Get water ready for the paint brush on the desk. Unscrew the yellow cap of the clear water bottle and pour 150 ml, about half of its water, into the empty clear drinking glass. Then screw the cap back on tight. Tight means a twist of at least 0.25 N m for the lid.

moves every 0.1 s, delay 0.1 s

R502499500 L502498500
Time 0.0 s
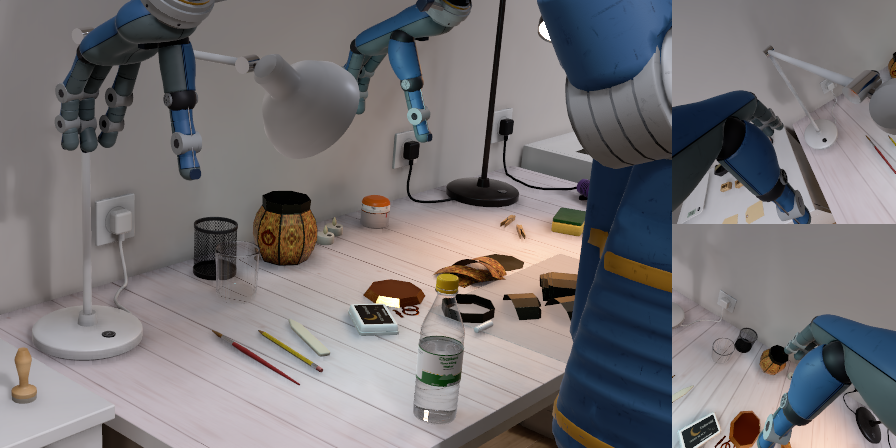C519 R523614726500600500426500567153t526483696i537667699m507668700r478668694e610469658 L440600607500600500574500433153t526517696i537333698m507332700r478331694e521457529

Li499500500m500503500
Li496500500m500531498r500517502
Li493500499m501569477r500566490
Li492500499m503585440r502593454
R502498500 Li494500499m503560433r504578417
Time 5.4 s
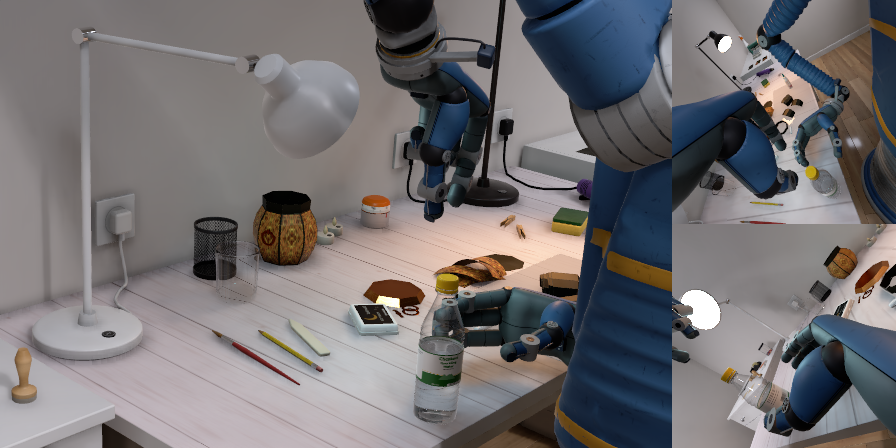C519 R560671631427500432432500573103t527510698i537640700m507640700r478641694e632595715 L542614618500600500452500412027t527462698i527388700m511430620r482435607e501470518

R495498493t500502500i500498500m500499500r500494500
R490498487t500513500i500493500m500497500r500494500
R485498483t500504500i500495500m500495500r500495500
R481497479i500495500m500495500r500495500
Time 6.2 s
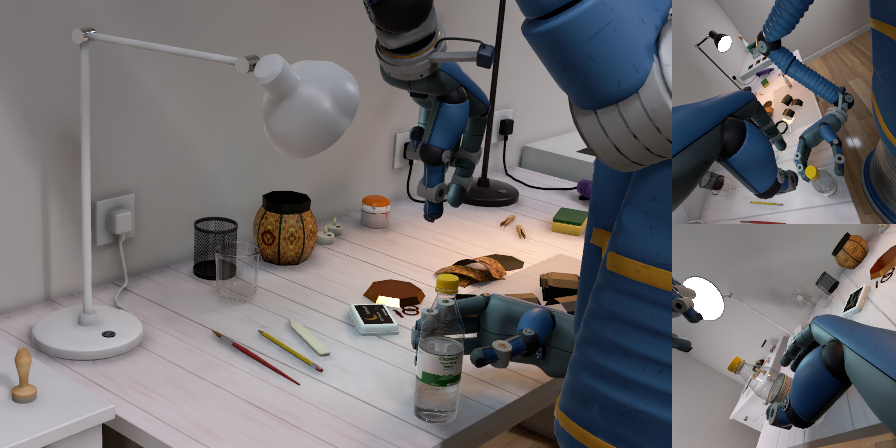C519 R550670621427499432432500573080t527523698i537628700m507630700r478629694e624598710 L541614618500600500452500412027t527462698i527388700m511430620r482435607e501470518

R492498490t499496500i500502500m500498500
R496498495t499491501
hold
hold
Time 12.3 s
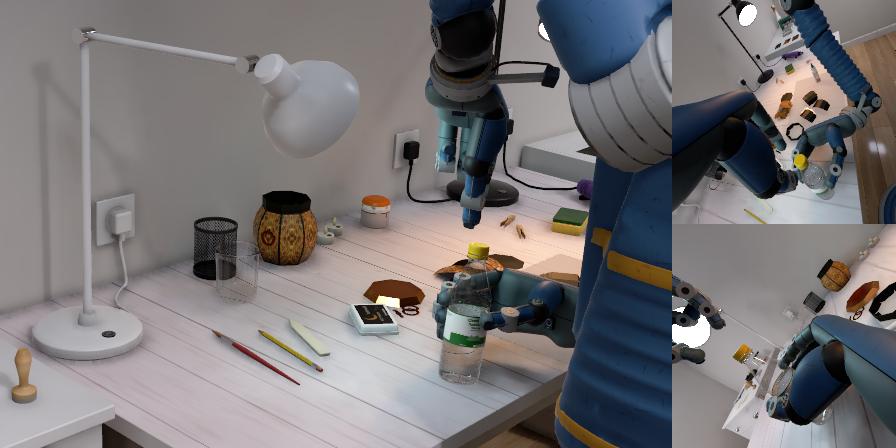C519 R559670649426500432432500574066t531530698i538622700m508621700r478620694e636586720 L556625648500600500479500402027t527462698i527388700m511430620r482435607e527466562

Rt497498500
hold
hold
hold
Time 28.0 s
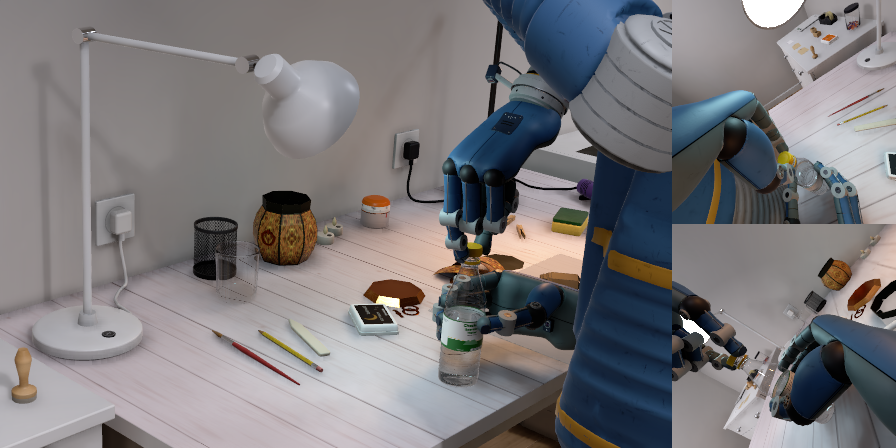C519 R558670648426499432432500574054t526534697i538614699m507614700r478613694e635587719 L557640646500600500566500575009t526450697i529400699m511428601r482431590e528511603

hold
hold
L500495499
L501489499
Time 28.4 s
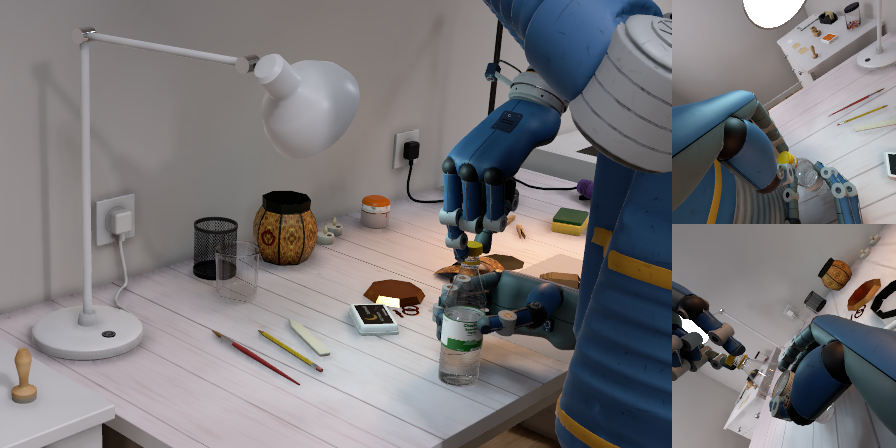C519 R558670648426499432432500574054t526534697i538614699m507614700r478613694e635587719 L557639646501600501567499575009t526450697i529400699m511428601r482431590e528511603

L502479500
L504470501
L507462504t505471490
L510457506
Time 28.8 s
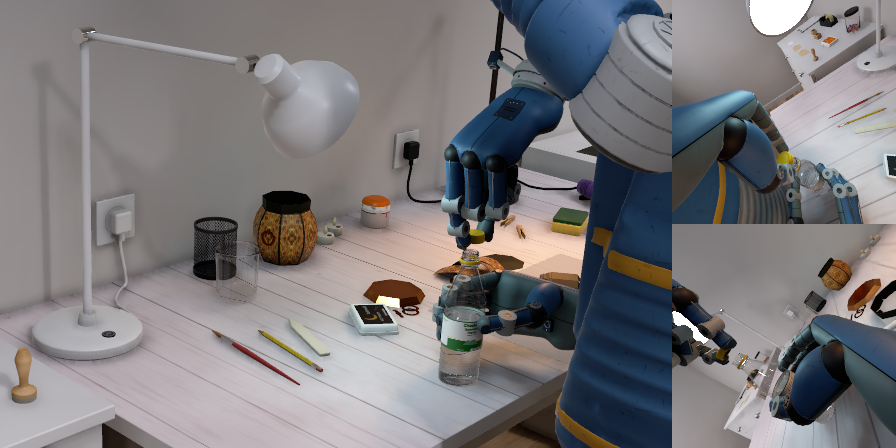C519 R558670648426499432432500574054t526534697i538614699m507614700r478613694e635587719 L557633646500600501567499575009t526450697i529400699m511428601r482431590e528507601

L511455508
L511457508
L508466506
L506476503
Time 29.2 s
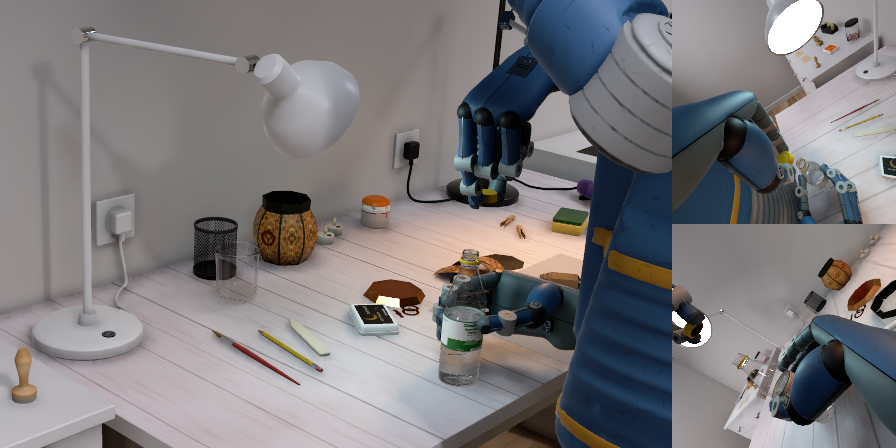C519 R558670648426499432432500574054t526534697i538614699m507614700r478613694e635587719 L561618649500600501567499575009t527450697i529400699m511428601r482431590e531500599

L503488500
L502495499
hold
hold
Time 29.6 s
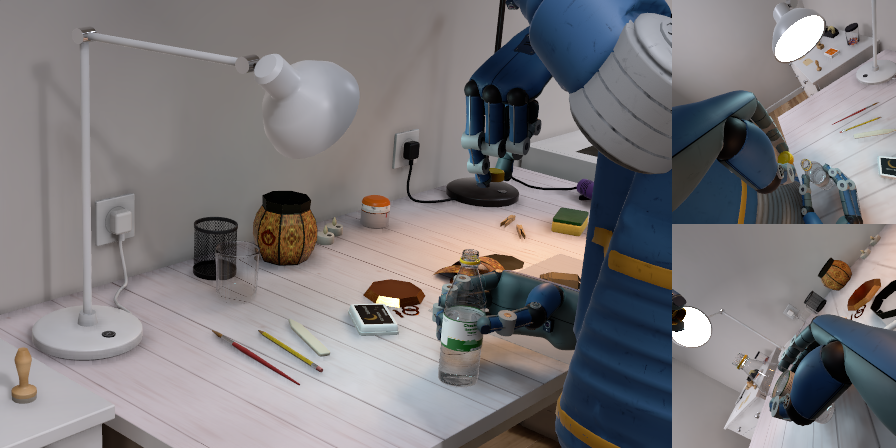C519 R558670648426499432432500574054t526534697i538614699m507614700r478613694e635587719 L563612650501600501567499575009t527450697i529400699m511428601r482431590e532497598

hold
hold
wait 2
R501498499
R500493499
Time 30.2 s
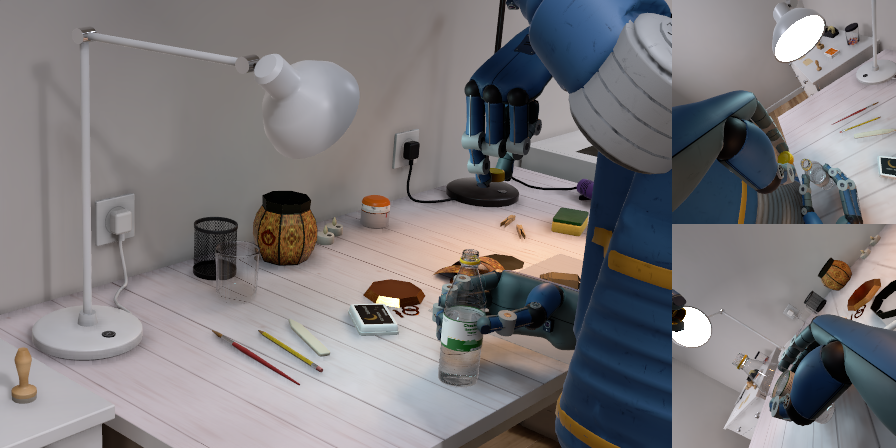C519 R558670648426499432432500574054t526534697i538614699m507614700r478613694e635587719 L563612650501600501567499575009t527450697i529400699m511428601r482431590e532497598

R498489502501500499500
R494486507502501499500r501494498 L500498497
R488484514503502499500 L500498497
R482484520504503499500
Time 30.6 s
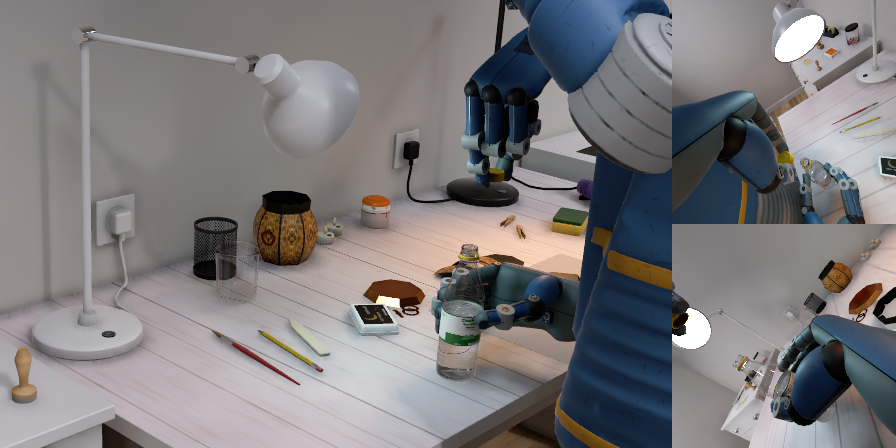C519 R557667650426501433433500574054t524534697i537613699m506614700r478614694e636583720 L563612650501600501567499575009t527450697i529400699m511428601r482431590e532497598

R475485527506504498500t500530493i500485497r501494498
R470486534507504497500
R465488540508505497500
R462490543509507497500
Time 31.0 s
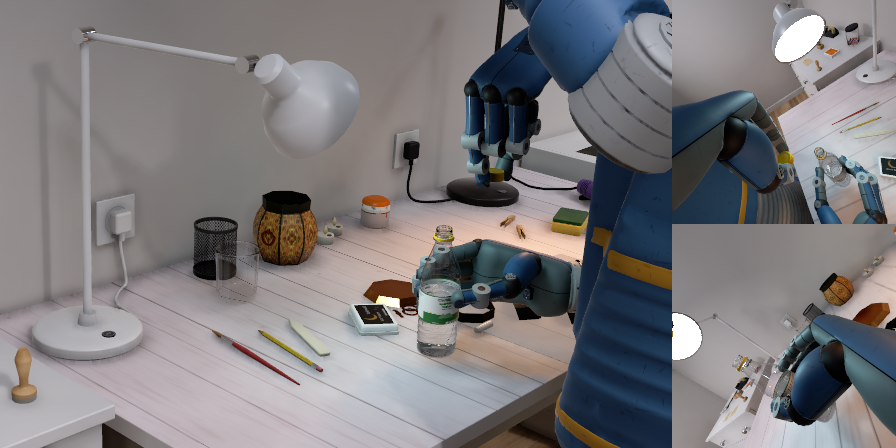C519 R548663661423508437436497577054t524534697i537613699m506614700r479614693e635573723 L562612650501600501567499575009t527450697i529400699m511428601r482431590e532497598

R461492545509508496500t501530493r500495499
R461492545509508496500
R461492545510508495500
R462493544510508495500
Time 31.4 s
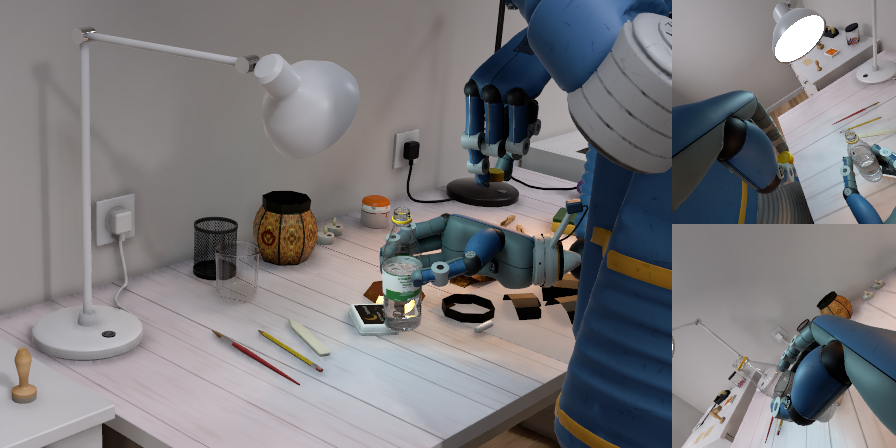C519 R534661679419518444442492581054t524534697i537613699m506614700r479614693e633563723 L562612650500600501567499575009t527450697i529400699m511428601r482431590e532497598

R463493541511509495500
R466494538511510495500
R469495533513510494500
R473496529514511494500t502530494m501490497
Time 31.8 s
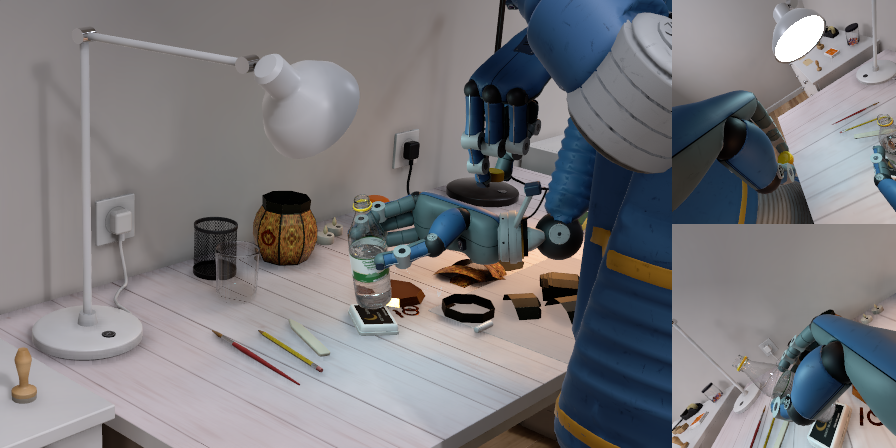C519 R521661695416530455450485585054t524534697i537613699m506614700r479614693e629555722 L562612650500600501567499575009t527450697i529400699m511428601r482431590e532497598

R476497524515512493500
R479499520516513493500
R480500517516513492500
R481501515517513492500
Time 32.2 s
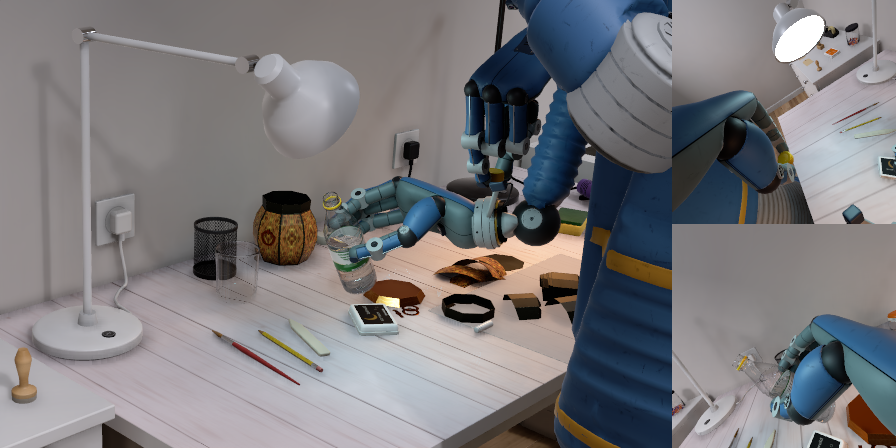C519 R512661706414544474460473587054t525534698i537613699m507614700r479614693e623550719 L562612650500600500567499575009t527450697i529400699m511428601r482431590e532497598

R481500515517513492500
R482501514517513492500
R482502515517513492500
R481502514517513492500t502530493
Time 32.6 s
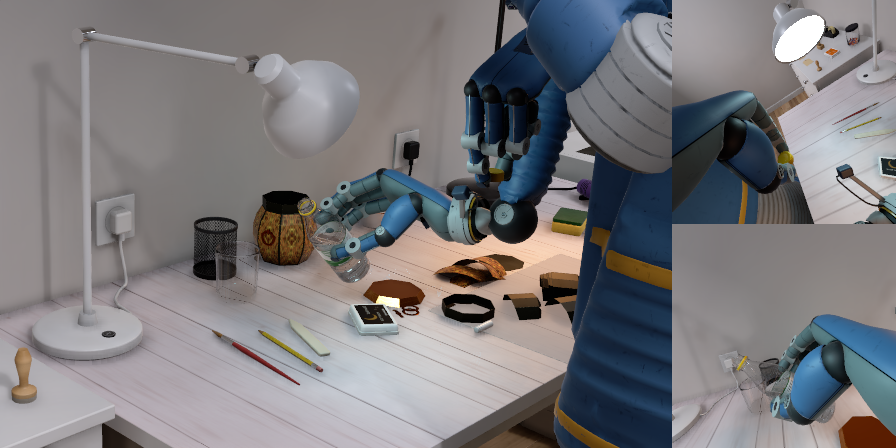C519 R506663714417556497470460586054t525534698i538613699m507614700r479614693e613548713 L562612650500600500567499575009t527450697i529400699m511428601r482431590e532497598

R480503515517513492500
R480503514517513492500
R481503515517513492500
R481502514517513492500
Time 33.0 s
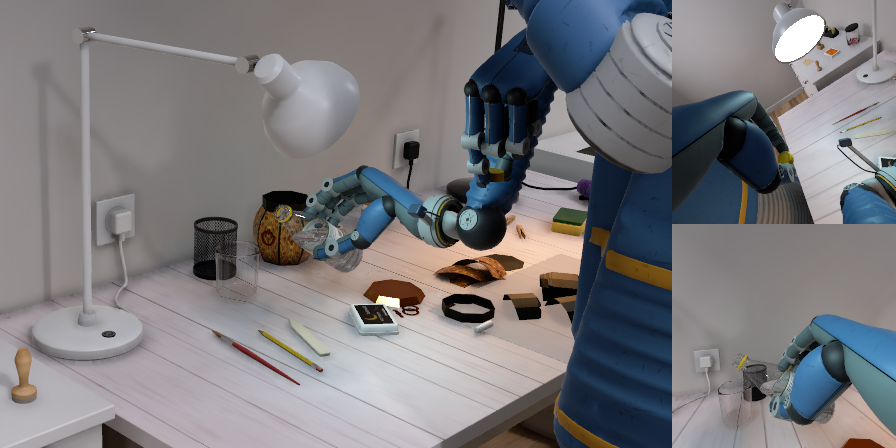C519 R499665722425562522478445581054t526534698i538613699m507614700r479614693e601549705 L562612650500600500567499575009t527450697i529400699m511428601r482431590e532497598

R482502513516512493500e479525479
R483502511515511493500e483529482
R486502510513509494500e488529486
R489502508510507495500e491524488
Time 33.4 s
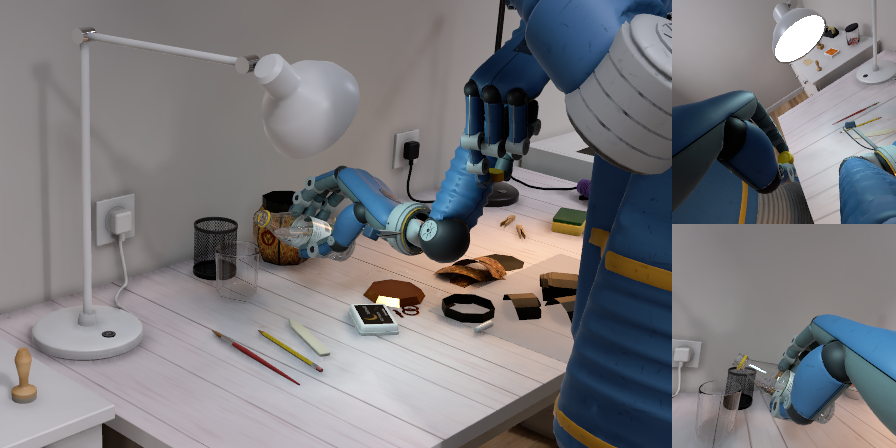C519 R493667729436563544484433572054t526534698i538613699m507614700r479614693e593556697 L562612650501600501567499575009t527450697i529400699m511428601r482431590e532497598

R493500506507505497500e493520491
R496499502505503498500
R499500500t503533492i499482496m501489497r500497500
hold
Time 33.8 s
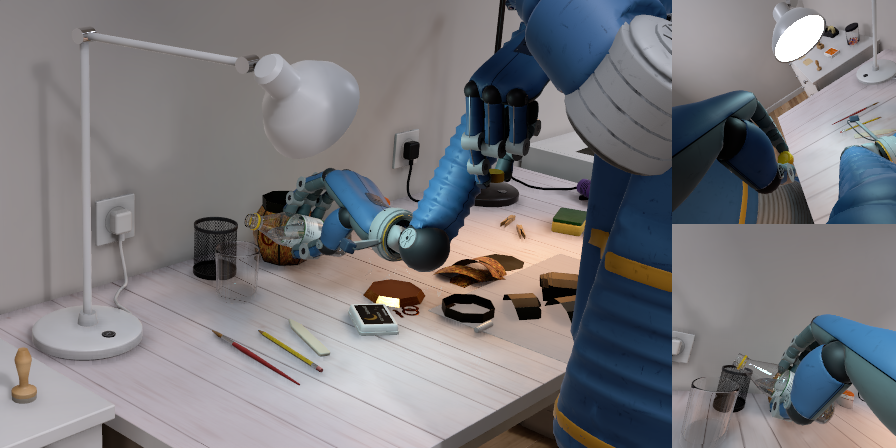C519 R490668732441562553485428568054t526534698i538613699m507614700r479613693e590562694 L563612650501600501567499575009t527450697i529400699m511428601r482431590e532497598

hold
Rr500496499
hold
hold
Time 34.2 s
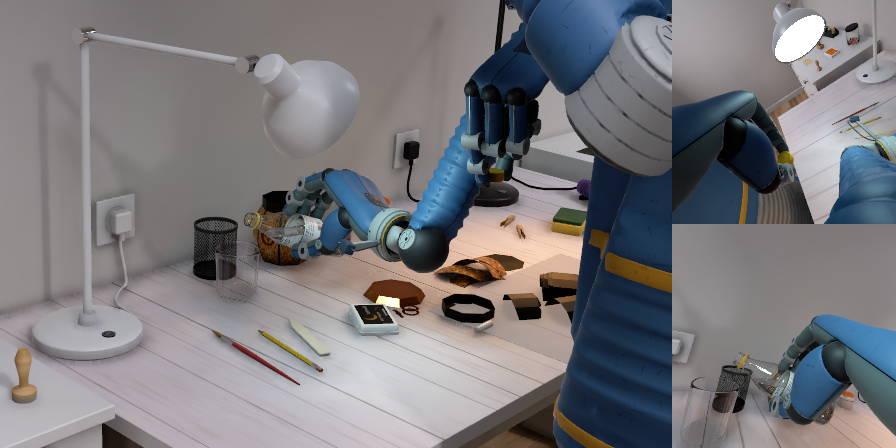C519 R490668732441561553485428567054t527534698i537614699m507614700r478613693e590562694 L563612650501600501567499575009t527450697i529400699m511428601r482431590e532497597

R501497498501500499500
hold
hold
hold
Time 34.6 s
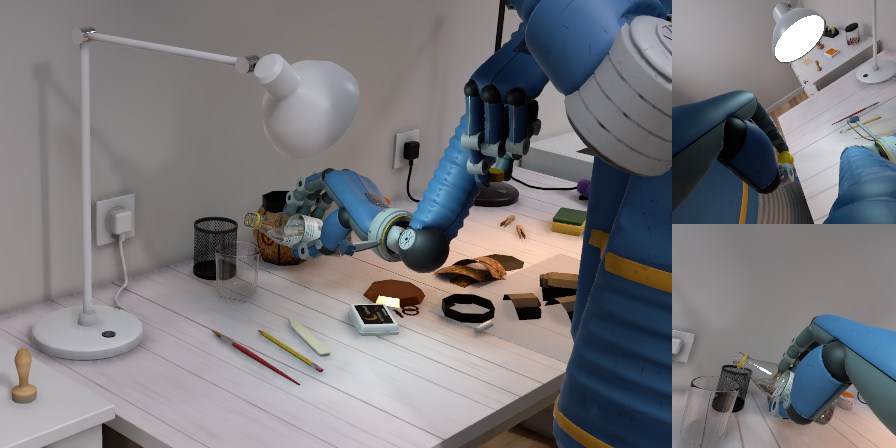C519 R490668732442561553485427567054t527534698i537614699m507614700r478612693e590562694 L562612650501600501567499575009t527450697i529400699m511428601r482431590e532497598

hold
R501497498502500498500 L497498493
R501496498504500495500 L493498486
R501495498506500492500 L486497475
